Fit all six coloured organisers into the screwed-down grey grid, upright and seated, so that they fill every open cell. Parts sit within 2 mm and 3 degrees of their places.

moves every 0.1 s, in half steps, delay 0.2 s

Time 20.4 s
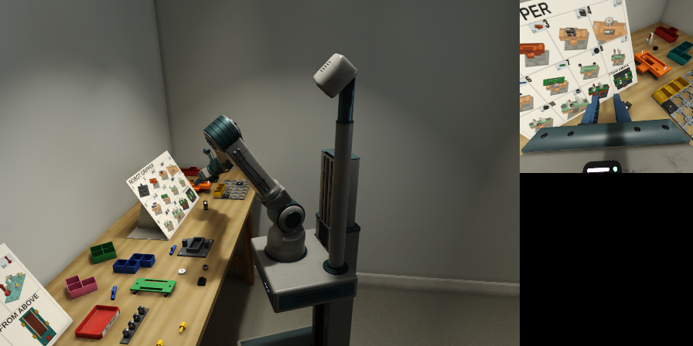C521 R418653616438564546560500580026e465569515

R454490408500516500500
R450490410500516500500
R448494412500514502500
R444500413500514502500
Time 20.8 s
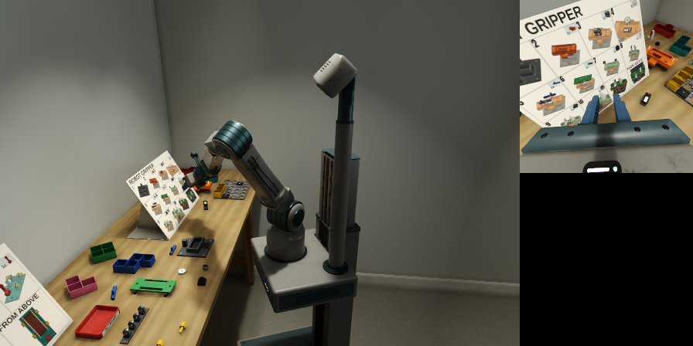C521 R410650599444563553569500573026e473569500

R442504417500512500500
R440502419502510502500
R438504421502510502500
R434512417500510500500
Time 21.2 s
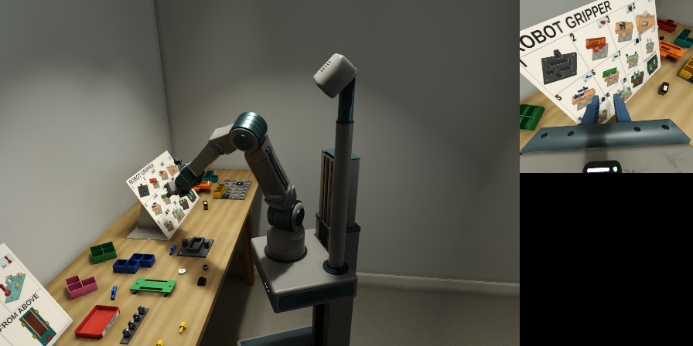C521 R398650580449563559575500566026e485563502

R434516423498510500500
R432518425500508500500
R430520423500506500500
R428522427500506500500
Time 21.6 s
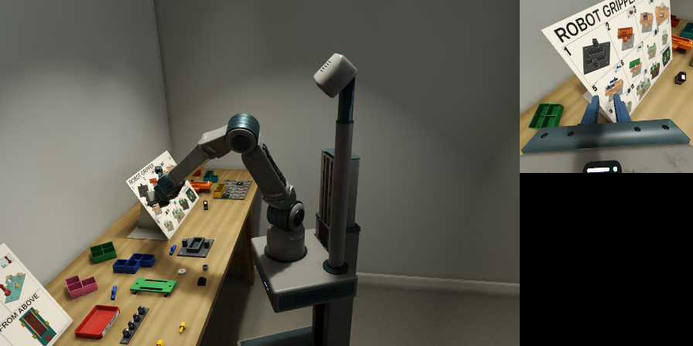C521 R382654561454562563581500559026e478567501

R429524433500506500500
R427528431500504500500e444552465
R427532431500504502500
R429534433500504502500
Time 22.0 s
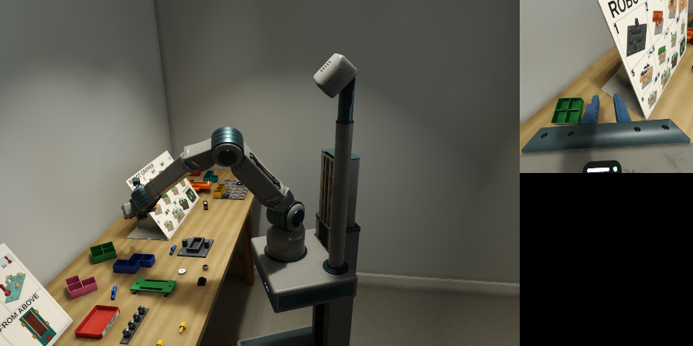C521 R368658548457562565583499556026e469573496

R429540437
R431544439500502500500e440562495
R440544449500502500500e446560499
R454538462500502502500e458552496
